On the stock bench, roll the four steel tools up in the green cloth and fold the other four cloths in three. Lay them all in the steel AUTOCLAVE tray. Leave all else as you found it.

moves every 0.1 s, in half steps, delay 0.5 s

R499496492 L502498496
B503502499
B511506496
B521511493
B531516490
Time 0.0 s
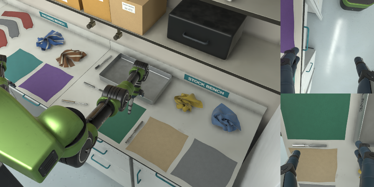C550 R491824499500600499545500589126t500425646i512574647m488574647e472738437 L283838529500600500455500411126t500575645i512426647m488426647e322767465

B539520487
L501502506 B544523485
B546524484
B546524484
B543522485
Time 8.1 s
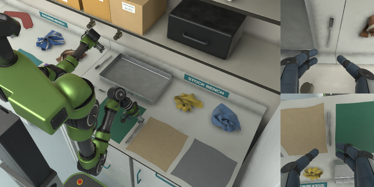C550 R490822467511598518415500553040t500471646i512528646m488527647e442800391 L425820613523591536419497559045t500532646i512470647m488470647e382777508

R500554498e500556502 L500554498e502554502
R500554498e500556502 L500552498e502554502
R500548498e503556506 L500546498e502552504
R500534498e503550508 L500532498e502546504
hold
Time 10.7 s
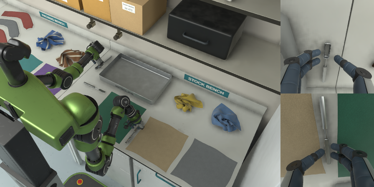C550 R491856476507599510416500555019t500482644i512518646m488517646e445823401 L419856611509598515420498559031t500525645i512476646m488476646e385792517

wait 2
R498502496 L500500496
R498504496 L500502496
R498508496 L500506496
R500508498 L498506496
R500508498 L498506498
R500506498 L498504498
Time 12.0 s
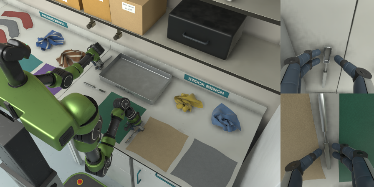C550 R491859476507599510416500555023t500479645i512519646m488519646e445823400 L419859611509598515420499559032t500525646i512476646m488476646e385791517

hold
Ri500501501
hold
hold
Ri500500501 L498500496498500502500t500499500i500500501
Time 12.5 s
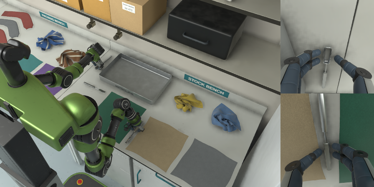C550 R491859476507599511416500555023t500479645i512519646m488519646e445823400 L419859611510598515420499559031t500525646i512477646m488476646e386791518

R500500498496500502500t500504500i500496500m500496500 L498500498492502505500t500495500i500505500m500505500
R500500498495500507500i500495500 L498502498487502507500
R502500500493500511500t500504500i500495500m500496500 L500502500481502508500t500495500i500506500
R502500500493500511500t500504500i500495500m500496500 L500502500479500508500t500495500i500505500m500505500
Rt500504500i500495500m500496500 L498500498485500508500t500495500i500505500m500505500
Rt500504500i500495500m500496500 L496498496490500505500t500495500i500505500
Rt500499500i500499500m500496500 Lt500495500i500505500m500505500
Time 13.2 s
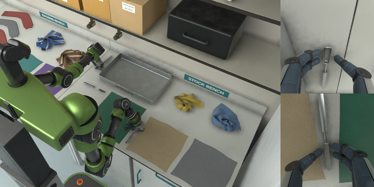C550 R491859476506599510416500555021t500480645i512519647m488519646e445823400 L419859611509599514420499560029t500524646i512477647m488477646e386790518

Rt500506498i500495498m500496499 Lt500494497i500505498m500505498
Rt500515493i500488494m500490495 Lt500486493i500511495m500511495
Rt500523488i500483491m500485492 Lt500478489i500517492m500517493
Ri500483492m500484493 Lm500517493
Rm500484493 L497496494i500517493
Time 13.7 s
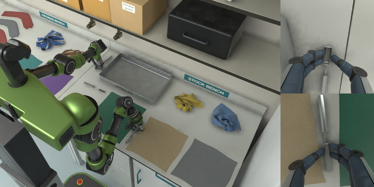C550 R492859476501600506416497555011t500485646i512513647m488513647e446823403 L419859611504600502420502560016t500517646i512484647m488484647e391773528

Rt500520490i500482492
hold
hold
R500498498
hold
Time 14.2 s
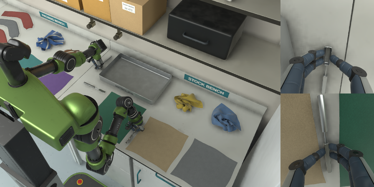C550 R492860476500600506416497555007t500488644i512512646m488512646e446823403 L419860611503600501420502560012t500514644i512485646m488485646e392770530

R500490498500498502500 L497490494
R500478498500494502500 L497482494
R500466498500488500500 L497472494
R498458498500480500500 L495462492
R494460501500470500500 L495452490500502500500
R486464503500462500500 L493446487500506500500
R476472504500456500500 L490442477500510500500
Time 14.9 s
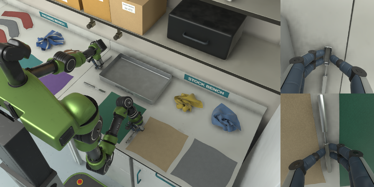C550 R492858476500600506416497554007t500488644i512512646m488512646e446823403 L419859611503600501420502560012t500514644i512485646m488485646e391773528

R467476507500454500500 L487442467500514500500
R457480510502452500500 L481448456500516500500
R449482513502452500500 L479454448500518500500
R443482516502452500500 L478466442500522500500
R439484516502452500500t500519491m500483492 L480476442500526500500
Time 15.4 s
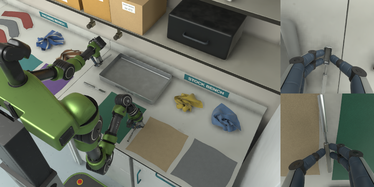C550 R490852476499600506408497539007t500488644i512512646m488512646e446823403 L418851610503600501421502561012t500514644i512485646m488485646e389781524

R437488516500452500500 L482486444500530500500
R439492516500452500500 L483492448500534500500
R441494516500452500500 L484494445500536500500
R441498516502452500500 L486496443500538500500
R437500516502452502500 L488496441500538500500
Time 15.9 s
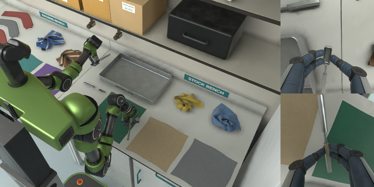C550 R481848479497600506400497508007t500488644i512512646m488512646e445823400 L415843602503600501429502571012t500514644i512485646m488485646e384795514

R435502517502452502500 L488496437500538500500
R431504517500452502500 L487496435500538500500
R430506519500452500500 L487496431500538500500
R428508519500452500500 L489496429500538500500
R430508519502452500500 L488496427500536500500
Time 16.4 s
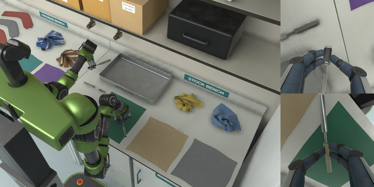C550 R470847483496600504403497475007t500488644i512512646m488512646e444824397 L412841591503600500448501585012t500514644i512485646m488485646e378805504

R433510517502452502500 L488498427500534500500t500481491i500518492m500518492
R439512516502452502500 L488498427500534500500
R449514513502452502500 L489498431498532498500
R459516512500454500500 L489498435498528500500
R471524509500462500500 L492498443498524500500
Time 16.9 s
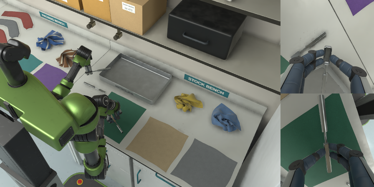C550 R456848487495600502417497445007t500488644i512512646m488512646e444823395 L409841578503600500471501596012t500514644i512485646m488485646e372813492

R481532506500474500500 L495498450500520500500
R488538503 L496498458500518500500
R494536501502492502500 L497500466500514498500
R496526498 L496498476
R500514498
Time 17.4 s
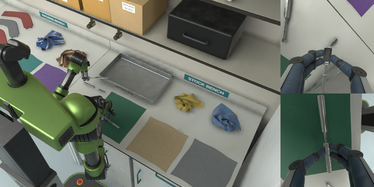C550 R445851490494600501439497421007t500488644i512512646m488512646e444823394 L407841565503600499493501600012t500514644i512486646m488485646e366819481

R500506498500500500500 L499498494500502500500
hold
hold
L500498498
Rt500516493i500484493m500485493
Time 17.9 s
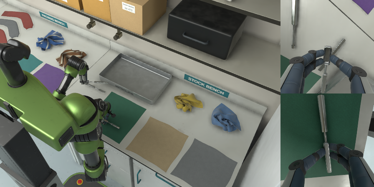C550 R443858491493600501447497415007t500488644i512512646m488512646e444823392 L407841558503600499503501600012t500514644i512486646m488485646e363821475

Rt500507498i500493498m500493498
R498502498t500499500i500501500m500501500
Rt500498500i500502500m500502500
Rt500498500i500503500m500503500
Rt500497500i500503500m500504500
Rm500503500
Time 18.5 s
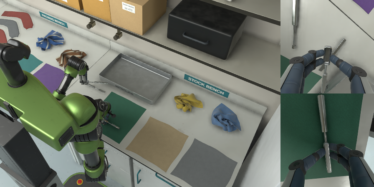C550 R443858491493600500447497416007t500488644i512511646m488512646e444823392 L407841558503600498504501600012t500514644i512486646m488485646e362821474

Ri500504500m500503500
Rt500498500m500502500
Rm500502500
Rt500498501
hold
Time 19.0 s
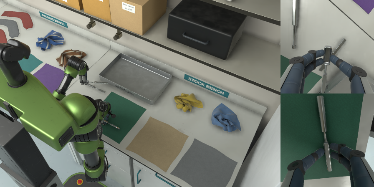C550 R443859491493600500447497416014t500484645i512515647m488515646e444823392 L407841558503600498504501600012t500514644i512486646m488485646e362821474

hold
R502482498
R504466496
R507448493
R515438486500502498500 L500498496
R534438474500502496500 L503498488500504500500
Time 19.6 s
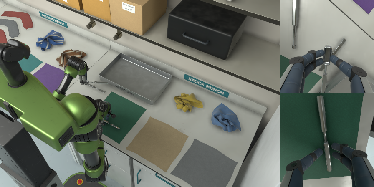C550 R443859491493600500447497416021t500480646i512519647m488519646e444823392 L407841558503600498504501600012t500514644i512486646m488485646e362821474

R554446462499504494500 L506498475500506500500
R571456448499504492500 L510498461500512500500
R580464441499504492500 L515500448500516500500
R584470439499504492500 L522502437500520500500
R586474439499504494500 L525502429500524498500
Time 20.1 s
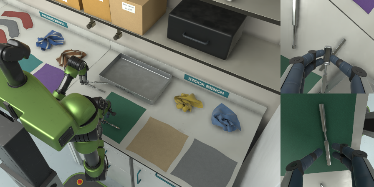C550 R445851490494600501446497416022t500480646i512519647m488519646e444823393 L407841557503600498504501600012t500514644i512486646m488485646e362821474

R586478439499506494500 L528504421500526498500
R584482441500506496500 L532504418498526498500
R579486444500506498500 L534506416498528500500
R571488450500506498500 L536508416498528500500
R560492456 L538508418500526500500
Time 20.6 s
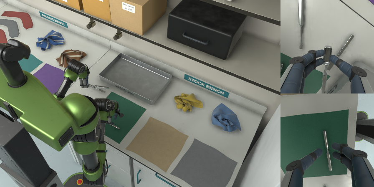C550 R461842479498600500444499417022t500480646i512519647m488519646e443823386 L410841548503600498515501599012t500514644i512486646m488485646e360822468

R549496465500504498500 L540510420500524500500
R532498475 L542510421500520498500
L542510421498518498500
L544510423498514498500t500481492m500519492
R500498498 L544512423498512498500
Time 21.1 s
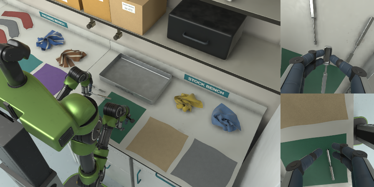C550 R476840469500600500441500420022t500480646i512519647m488519646e438822382 L417843532502600497533502594012t500514644i512486646m488485646e355823461

L546514423500512498500
L549516425500512500500
L547518427500512500500
L545522431500512500500
L536530444500512498500
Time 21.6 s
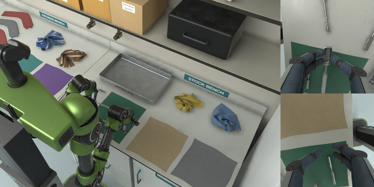C550 R481840466500600500440500420022t500480646i512519647m488519646e437822381 L425845518502600497543502590012t500515644i512486646m488485646e353823457

L528536457498510498500
L515538472
L507534485
L501524492
hold
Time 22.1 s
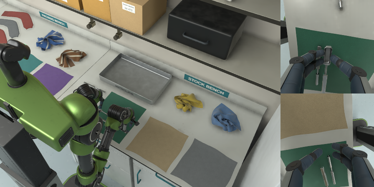C550 R481839466500600500440500420022t500480646i512519647m488519646e437822381 L434848504501600497550502586012t500515645i512486646m488486646e352823456

hold
hold
hold
Lt500490496i500509497m500509496
L500500500t500501500i500501500m500501500
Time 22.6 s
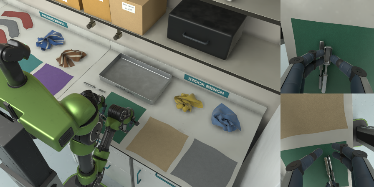C550 R481839466500600500440500420022t500480646i512519647m488519646e437822382 L437855499502600496553502585012t500515645i512486646m488486646e350824455

Lt500501500i500499500m500499500
Lt500502500i500497500m500497500
Lt500503500i500496500m500496500
L498498498
Li500497500m500497500
Lt500502500
Li500498500m500498500
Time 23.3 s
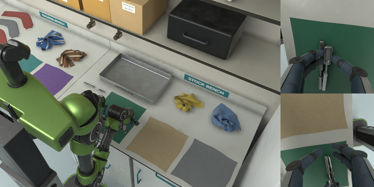C550 R481839466500600500440500420022t500480646i512519647m488519646e437822382 L437856499502600496553502585015t500517645i512485646m488485646e350824455

hold
Lt500501500
hold
L498496498
L498484500
L496468502
L493454511502500502500
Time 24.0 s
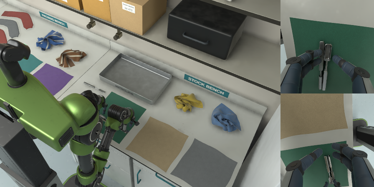C550 R481839466500600500440500420022t500480646i512519647m488519646e437822382 L437855499502600496553502585025t500522645i512479646m488479646e350824455

L488450523502498502500
L479458546502494502500
L469468570502492502500
L461478590504492502500
L456484601504492502500
L455488607504492502500
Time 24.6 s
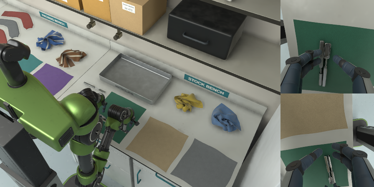C550 R481839466500600500440500420022t500480646i512519647m488519646e437822382 L437851500502600497553502585025t500522645i512479646m488479646e351824456

L453492609504492502500
L455492611504492502500
L455496613504492502500
L459498615504492502500
L461504613504494504500
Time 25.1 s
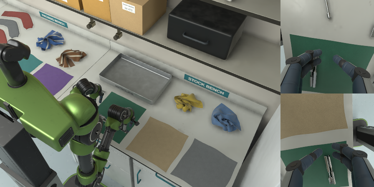C550 R481839466500600500440500420022t500480646i512519647m488519646e437822382 L430845518501600498549501587025t500522645i512479646m488479646e355823459

L465508608504494504500
L468512602504496504500
L473516589502496504500
L478516579502496504500
L483516566502496502500
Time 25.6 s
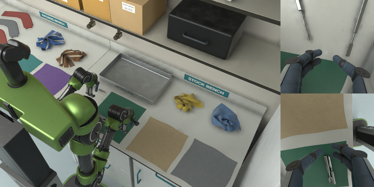C550 R481839466500600500440500420022t500480646i512519647m488519646e437822381 L422845538500600500544500590025t500522645i512479646m488479646e359823464

L485514554
L492508535
L494504517
hold
hold
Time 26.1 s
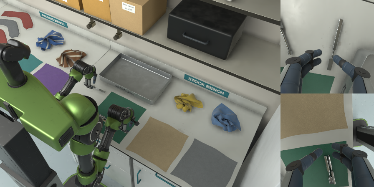C550 R480839466500600500440500420022t500480646i512519647m488519646e437822381 L417848557497600501542500591025t500522645i512479646m488479646e364821473

hold
L498506498502498500500
L494514501
L492526501502496498500
L490532503504496496500
L492536501
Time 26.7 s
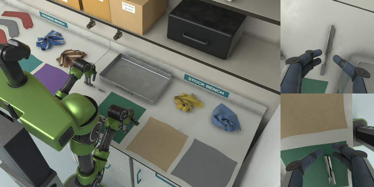C550 R480839466500600500440500420022t500480646i512519647m488519646e437822381 L415849563497600502541499591025t500522645i512479646m488479646e365820477

L494538501502496496500
L496534498
L498530498
hold
hold
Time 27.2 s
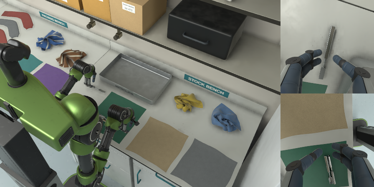C550 R480839466500600500440500420022t500480646i512519647m488519646e437822381 L415853564498600503539498592025t500522645i512479646m488479646e364820476

hold
hold
hold
Lt500496500i500504500m500505500
hold
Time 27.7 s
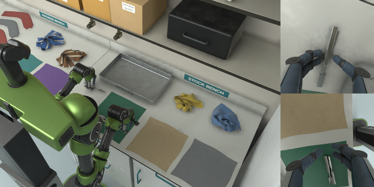C550 R480839466500600500440500420022t500480646i512519647m488519646e437822381 L414859564500600503538497593025t500522645i512479646m488479646e362821474

L498500500t500496500i500504500
Lt500496500i500504500m500505500
Lt500496500i500504500m500505500
Lt500496500i500504500m500505500
Lt500498500i500504500m500501500
L500500498t500501500i500504500m500499500
Li500505500
